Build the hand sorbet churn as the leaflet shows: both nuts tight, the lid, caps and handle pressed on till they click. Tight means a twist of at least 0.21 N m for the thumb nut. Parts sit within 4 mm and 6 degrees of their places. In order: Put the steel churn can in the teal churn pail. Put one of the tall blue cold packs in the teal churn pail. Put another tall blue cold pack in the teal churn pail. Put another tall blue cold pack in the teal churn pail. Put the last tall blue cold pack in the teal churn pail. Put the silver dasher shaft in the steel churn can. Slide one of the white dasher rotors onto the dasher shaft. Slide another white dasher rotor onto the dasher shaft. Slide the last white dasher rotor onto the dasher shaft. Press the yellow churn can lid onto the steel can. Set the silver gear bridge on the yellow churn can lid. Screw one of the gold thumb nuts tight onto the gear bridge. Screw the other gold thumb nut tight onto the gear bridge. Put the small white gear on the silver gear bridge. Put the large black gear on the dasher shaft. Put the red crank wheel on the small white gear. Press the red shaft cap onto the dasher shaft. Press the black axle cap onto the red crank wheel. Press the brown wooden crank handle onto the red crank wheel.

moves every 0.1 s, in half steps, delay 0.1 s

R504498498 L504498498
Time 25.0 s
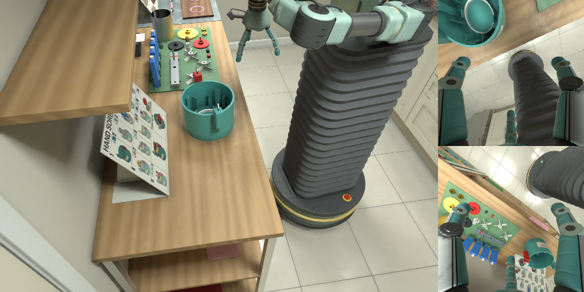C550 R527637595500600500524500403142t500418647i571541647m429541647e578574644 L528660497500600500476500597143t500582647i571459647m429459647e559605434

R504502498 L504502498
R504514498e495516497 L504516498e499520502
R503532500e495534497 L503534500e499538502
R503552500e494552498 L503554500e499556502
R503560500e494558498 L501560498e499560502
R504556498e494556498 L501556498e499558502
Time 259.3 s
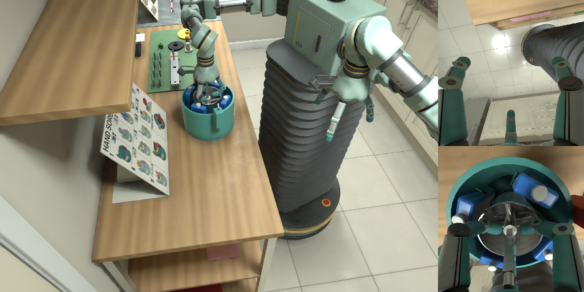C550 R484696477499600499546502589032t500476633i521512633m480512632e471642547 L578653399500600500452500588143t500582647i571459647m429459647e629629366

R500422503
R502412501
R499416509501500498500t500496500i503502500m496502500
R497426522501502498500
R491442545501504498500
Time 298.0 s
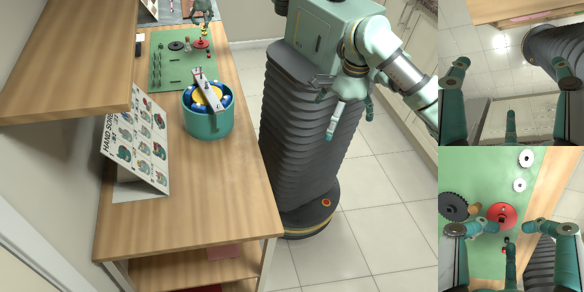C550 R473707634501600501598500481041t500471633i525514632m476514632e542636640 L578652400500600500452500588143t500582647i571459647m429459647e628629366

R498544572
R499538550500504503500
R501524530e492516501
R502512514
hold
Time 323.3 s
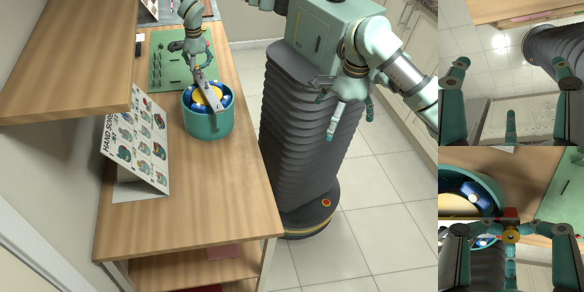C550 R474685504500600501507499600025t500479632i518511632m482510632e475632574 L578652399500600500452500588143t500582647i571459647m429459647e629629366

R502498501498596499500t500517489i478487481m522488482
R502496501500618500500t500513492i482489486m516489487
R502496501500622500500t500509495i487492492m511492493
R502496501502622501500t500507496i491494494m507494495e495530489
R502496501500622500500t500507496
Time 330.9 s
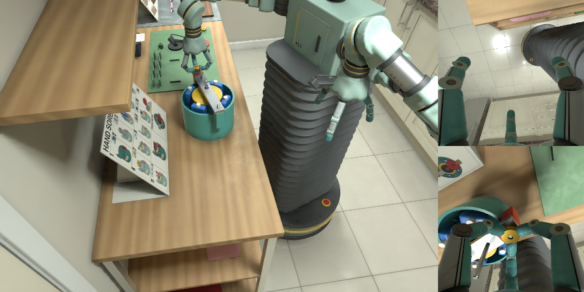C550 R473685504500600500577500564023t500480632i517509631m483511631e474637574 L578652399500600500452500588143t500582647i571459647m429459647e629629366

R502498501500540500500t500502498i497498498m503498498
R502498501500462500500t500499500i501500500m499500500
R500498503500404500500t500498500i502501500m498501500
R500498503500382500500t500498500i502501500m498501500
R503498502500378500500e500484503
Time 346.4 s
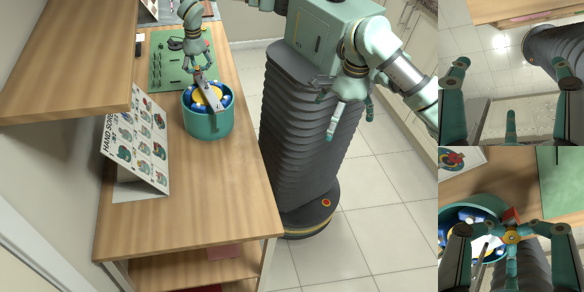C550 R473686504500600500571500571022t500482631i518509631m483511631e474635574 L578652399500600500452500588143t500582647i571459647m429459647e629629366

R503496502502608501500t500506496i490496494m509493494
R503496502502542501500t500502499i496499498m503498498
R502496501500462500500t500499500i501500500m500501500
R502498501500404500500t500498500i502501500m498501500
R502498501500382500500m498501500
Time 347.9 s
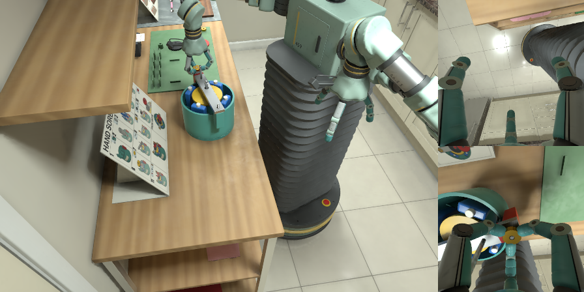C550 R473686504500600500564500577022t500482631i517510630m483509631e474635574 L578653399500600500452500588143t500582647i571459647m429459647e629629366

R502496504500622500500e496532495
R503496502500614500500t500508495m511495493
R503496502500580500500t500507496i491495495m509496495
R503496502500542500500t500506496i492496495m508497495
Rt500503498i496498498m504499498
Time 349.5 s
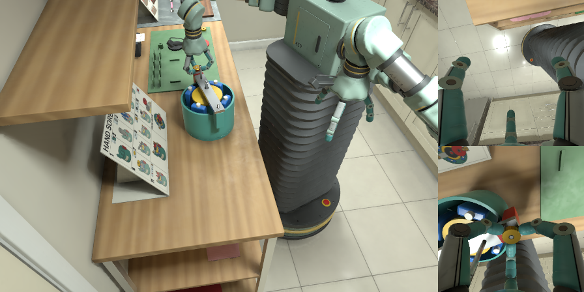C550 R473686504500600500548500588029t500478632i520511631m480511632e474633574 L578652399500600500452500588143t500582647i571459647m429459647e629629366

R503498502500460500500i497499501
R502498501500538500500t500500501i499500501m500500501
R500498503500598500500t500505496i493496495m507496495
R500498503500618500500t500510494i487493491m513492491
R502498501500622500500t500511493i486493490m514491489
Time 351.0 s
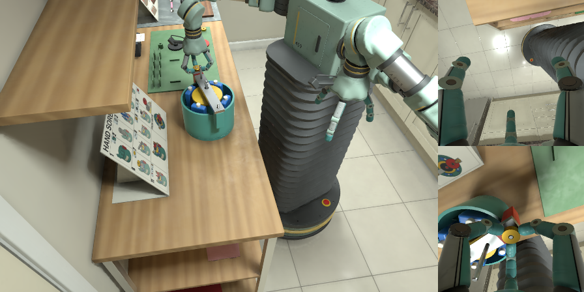C550 R473686504500600500563500578028t500478632i520511631m481511631e474635574 L578652399500600500452500588143t500582647i571459647m429459647e629629366

R503498502500392500500t500500501i498499502m502499502
R500498503500460500500t500504499i496498499m504498499
R502498501500538500500t500511495i487493492m513492492
R502498501500596500500t500515490i481489485m518490485
R502496501500618500500t500510494i487493491m512492491
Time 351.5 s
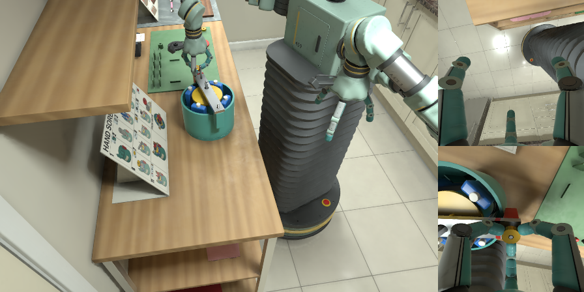C550 R473686504500600500524500597023t500481632i518510631m484510631e474632574 L578652399500600500452500588143t500582647i571459647m429459647e629629366

R502496501500622500500t500508495i489494493m509493493
R502496501499622502500
R503496502499622502500
R503496502500608500500t500506496i491495495m508494495
R502496501500542500500t500502499i497498499m503498499
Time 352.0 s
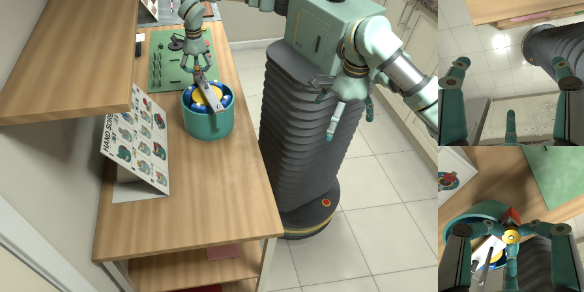C550 R473686504499600500591501541023t500481631i517510631m484510631e474638574 L578652399500600500452500588143t500582647i571459647m429459647e629629366

R502496501500462500500t500499500i501500500m500501500e499498494
R502496501500404500500t500498500i501501500m498501500
R503498502500382500500i501501499m498501499
R502498504500378500500
R500498503500378500500
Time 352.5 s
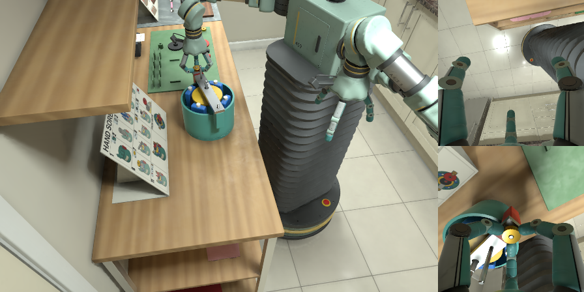C550 R474686504500600500576500565028t500478632i519511631m482511631e474636574 L578652399500600500452500588143t500582647i571459647m429459647e629629366

R500498503500378500500
R502498501500392500500t500502501i498499502m501498502
R502498501500460500500t500504499i496498499m503497499
R503498502500538500500t500512494i486492492m513492492
R502498504500596500500t500518488i479487482m521488482
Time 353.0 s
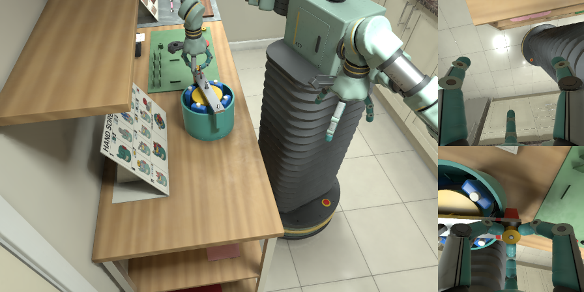C550 R474686504500600500507500600026t500479632i518511632m482511632e475631574 L578652399500600500452500588143t500582647i571459647m429459647e629629366

R502498504500618500500t500516490i481489485m518489486
R502496504500622500500t500512492i484492488m515490489
R503496502500624500500t500510494i486495492m512491492
R503496502500622500500t500509495i488496493m510492493
R503496502500608500500t500506496i491497495m507494495
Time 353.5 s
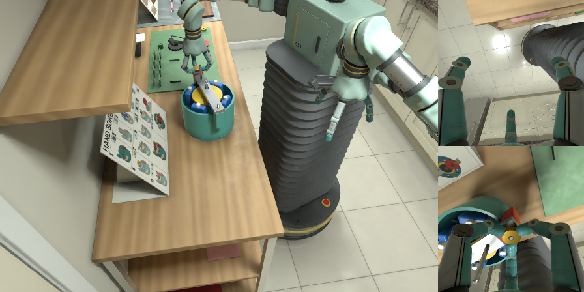C550 R473686504500600500582500557022t500481631i517508631m484511630e474637574 L578652399500600500452500588143t500582647i571459647m429459647e629629366

R503496502500540500500t500502498i497499498m503498498
R503496502500462500500t500500499i500500499m501500500
R503496502499404502500t500499500i501500500m499501500
R503498502499382502500t500499500i502500500
R502498501500378500500m499501499
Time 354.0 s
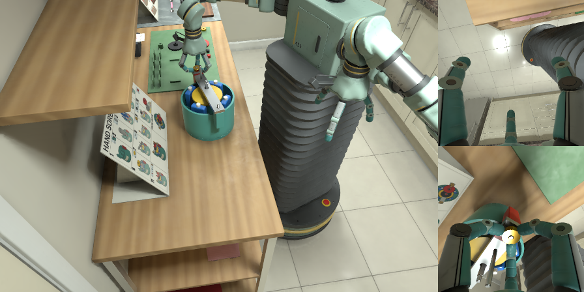C550 R473686504500600500582500557026t500479632i519509631m482511631e474635574 L578652399500600500452500588143t500582647i571459647m429459647e629629366

R502498501500378500500t500500499i501500499e501480498
R502498501500378500500
R500498503500392500500t500502501i500502501m501499502
R502498501500460500500t500504499i495499499m503498500
R502496501500538500500t500512494i485493492m513492492
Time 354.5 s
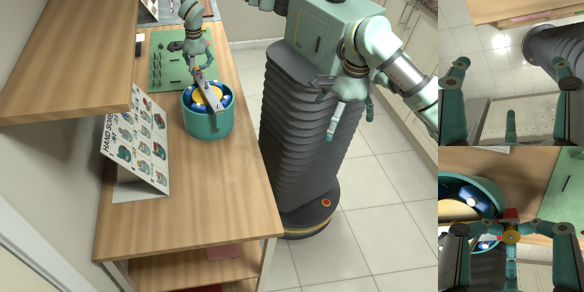C550 R474686504500600500514500599028t500478632i520510631m481512631e475631574 L578653399500600500452500588143t500582647i571459647m429459647e629629366

R503498502500596500500t500518488i478488483m521487482
R502498504500618500500t500514491i482491487m516489487
R502496504499622502500t500509494i487494492m511493492
R502496504499622502500t500508495i488495493m510493493
R503496502500622500500
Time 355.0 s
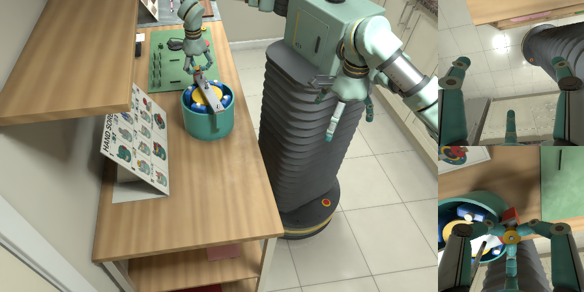C550 R473686504500600500564500577022t500481631i517508630m484510630e474634574 L578653399500600500452500588143t500582647i571459647m429459647e629629366

R503496502500616500500
R503496502500582500500i489496494m509494494
R503496502500542500500t500508496i490497495e496514495
Rt500507496i491497495m508495495
Ri491497495m507495495
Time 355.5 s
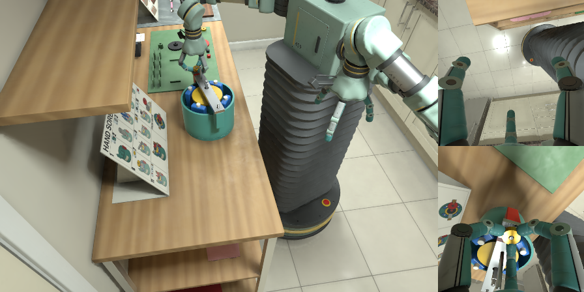C550 R473686504500600500599500515023t500481632i517509631m483510631e474639573 L578652399500600500452500588143t500582647i571459647m429459647e629629366

Rt500506496i492498495
R503498502500492500500t500505497i494498497m505496497
R503496502500458500500t500502499i498499499m502499499
R503496502500420500500t500499500i501500500m500501500
R503496502500390500500t500498500i502500500m499502500
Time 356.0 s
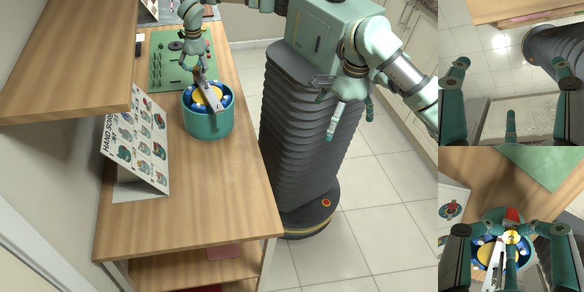C550 R473686504500600500596500527025t500480632i518509631m482510631e474638574 L578652399500600500452500588143t500582647i571459647m429459647e629629366

R502498501500380500500t500498500i502501500m499502500
R502496501497378500500
R502498501498378499500
R502496501498378499500
R502498501500392500500t500503500i498499501m502498501
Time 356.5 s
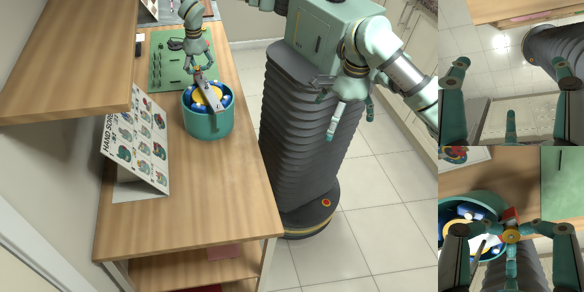C550 R474686504500600500548500588029t500477632i520511631m481512631e475633574 L578652399500600500452500588143t500582647i571459647m429459647e629629366

R502496501500460500500t500505499i496498499m504497499
R502498501499538502500t500512493i486493491m514492491
R500498503500596500500t500517488i478488482m521488482
R500498503500618500500t500514491i480489485m519489485
R500496503500622500500t500512493i483491488m515490488
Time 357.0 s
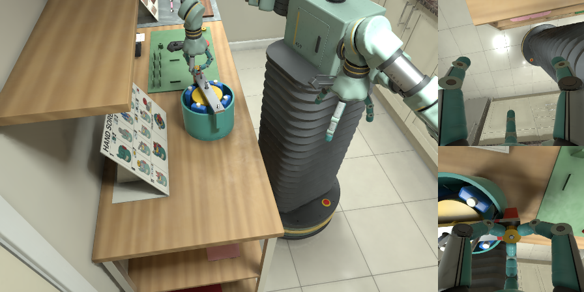C550 R474686504500600500540500592022t500482630i517510630m484510630e474633574 L578653399500600500452500588143t500582647i571459647m429459647e629629366

R502494501499622502500t500510494i485492490m514491490e496532495
R502496501500622500500t500509495i487493492m512492492
R502496501500610500500t500507496i490495494m509494494
R503496502500542500500t500502499i496498498m503498498
R503496502500462500500t500499500i500500499m500500499
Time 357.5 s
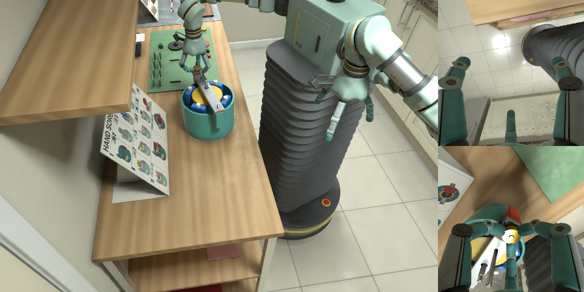C550 R473686504500600500596500527023t500481631i518510631m483510631e474639573 L578652399500600500452500588143t500582647i571459647m429459647e629629366

R503496502500402500500t500498500i501501500m499501500
R500498503500382500500m499501499
R500498503500378500500t500499499
R502498501500378500500t500500499i500499499
R502498501500378500500
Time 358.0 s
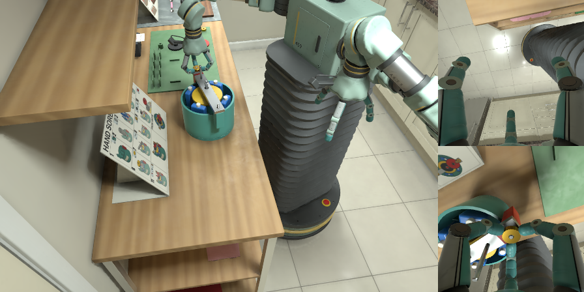C550 R473686504500600500556500583028t500478631i519511631m481511630e474633574 L578652399500600500452500588143t500582647i571459647m429459647e629629366

R502498501500392500500t500502501i498499501m498501502
R500498503500460500500t500507498i492495496m508496497
R502496501500538500500t500514492i482489487m518490488
R503498502500596500500t500515490i480488483m520488484
R503496502499618502500t500511493i484492489m514491489
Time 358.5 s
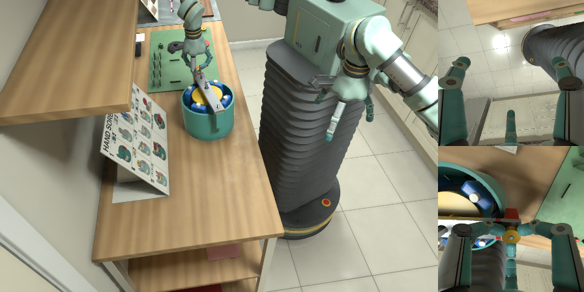C550 R473686504500600500524500597023t500481631i518509631m483511630e474632574 L578653399500600500452500588143t500582647i571459647m429459647e629629366

R503496502499622502500t500509495i486494491m512492492
R503496502499622502500
R503496502500622500500
R504496501500608500500t500507496i489495494m510494494
R504496501502542501500t500502499i496498498m504498498
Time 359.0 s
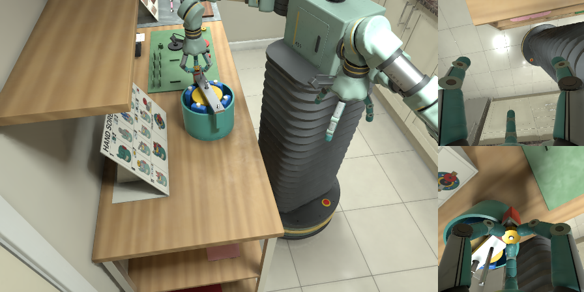C550 R473686504500600499591500541023t500481631i517509631m483510631e474637574 L578652399500600500452500588143t500582647i571459647m429459647e629629366

R504496501502462501500t500499500i501500500m499500500e498500496
R504498501502404501500t500498500i501501500m498501500
R503498500500382500500i502501500
R502498501500378500500
R502496501500378500500t500500499
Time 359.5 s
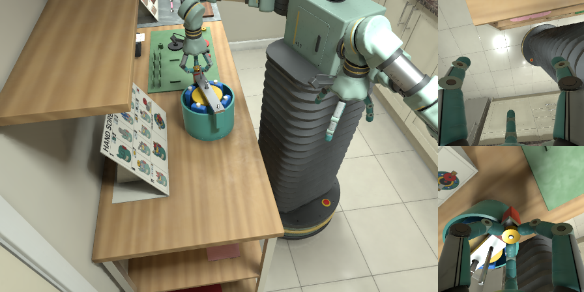C550 R474686504500600500576500565027t500478632i519510631m481511631e474636574 L578652399500600500452500588143t500582647i571459647m429459647e629629366

R500498503500378500500i500500499
R500498503500392500500t500502501i501501501m502499502
R500498503500460500500t500503500i495498498m503498499
R503498502500538500500t500511494i485492491m514492491
R502498501500596500500t500518488i477487482m521488481
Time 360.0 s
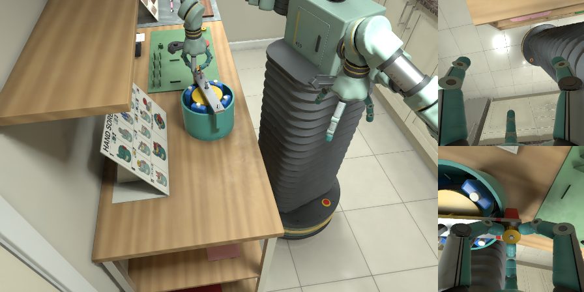C550 R474686504500600500510500599025t500480632i519510631m482510632e475632574 L578653399500600500452500588143t500582647i571459647m429459647e629629366

R502498504500618500500t500516489i480489484m519489484
R502496504500622500500t500511493i484491489m514492489
R503496502499622502500t500509495i487491492m513494492
R503496502499622502500
R503496502499608502500t500507496i490493494m511496494
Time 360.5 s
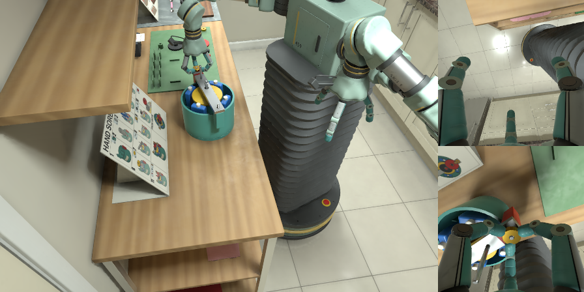C550 R473686504500600500582500557022t500481631i517511631m483508631e474637574 L578653399500600500452500588143t500582647i571459647m429459647e629629366

R503496502498540499500t500503498i496497498m504498498
R503498502498462499500t500499500i500501500m499500500
R503498502500404500500t500498500i501502500m498501500
R503498502500382500500
R502498501500378500500t500499499i501500499
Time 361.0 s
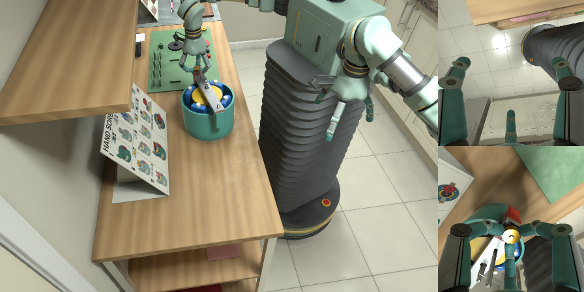C550 R474686504500600500582500558027t500479632i518512631m481509631e474635574 L578652399500600500452500588143t500582647i571459647m429459647e629629366

R500498503498378499500
R500498503500378500500
R500498503500392500500t500502502i503500502m502500502
R502496501500460500500t500507498i493494497m509496496
R502496501499538502500t500514492i483489488m519491486
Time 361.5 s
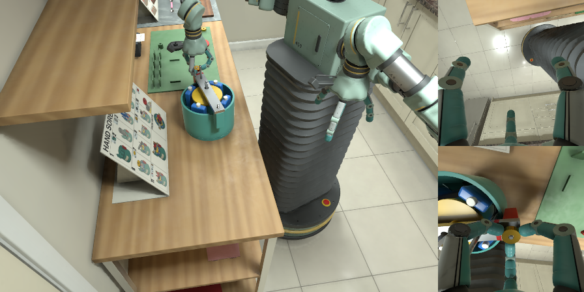C550 R474686504500600500514500599028t500479631i519512631m480510632e475631574 L578652399500600500452500588143t500582647i571459647m429459647e629629366

R502498501499598502500t500515489i480488484m521489482
R500498503500618500500t500510493i485492490m515491488
R500496503500622500500t500508495i488494493m511492492e497532498
R500496503500622500500
R502496501500622500500t500509495m512491492
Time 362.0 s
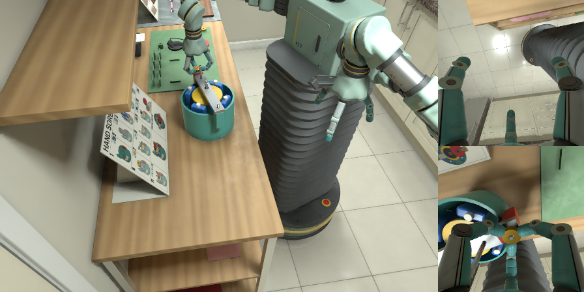C550 R474686504500600500571500571023t500481631i517510630m484510631e474636574 L578653399500600500452500588143t500582647i571459647m429459647e629629366

R502496501500616500500
R502496501500582500500t500507497i491495495m509493494
Rt500504498i494497497m505495496
Rt500503498i495497497m505495497
Ri495498497m504495497
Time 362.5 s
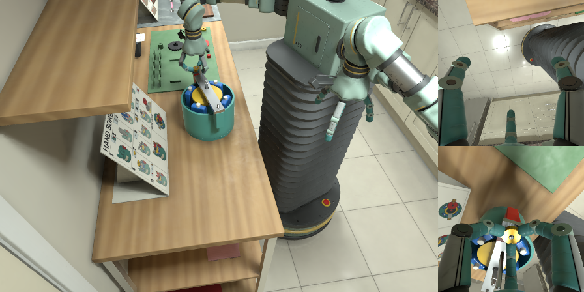C550 R473686504500600500599500515024t500481631i518510631m483510631e474639573 L578652399500600500452500588143t500582647i571459647m429459647e629629366

Rt500504497i494498496m505495496
R502498504500494500500t500504498i495498497m504496497
R500498503500460500500t500501499i498499499m502499499
R500496503500420500500t500499500i501500500m500501500
R500496503498390499500t500498500i502501500m498501500
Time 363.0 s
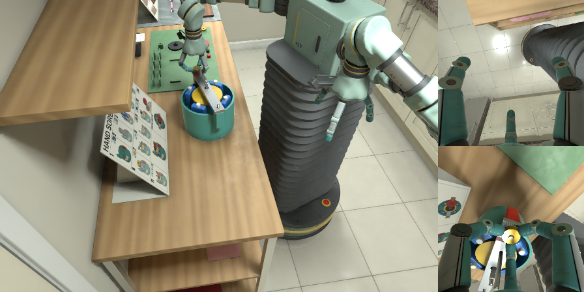C550 R474686504500600500596500527025t500480631i518511631m482509632e474639573 L578652399500600500452500588143t500582647i571459647m429459647e629629366

R500496503498380499500t500498500i502500500m498502500
R500498503498380499500m499501500
R502498504500378500500i500499500
R502498504500378500500
R502498504499392502500t500503501i498499502m499501501
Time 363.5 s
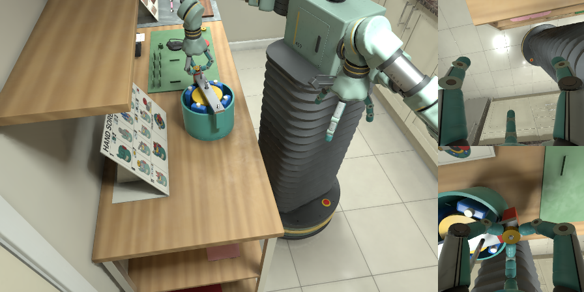C550 R473686504500600500539500592029t500478631i520511631m480511632e474633574 L578652399500600500452500588143t500582647i571459647m429459647e629629366

R502498501500460500500i497499502
R502498501500538500500t500501500i499500500m502499499
R503498502500596500500t500506496i492496494m511494494
R502498504500618500500t500510493i487493489m516491489
R502498504499622502500t500511493i485493489m515491489
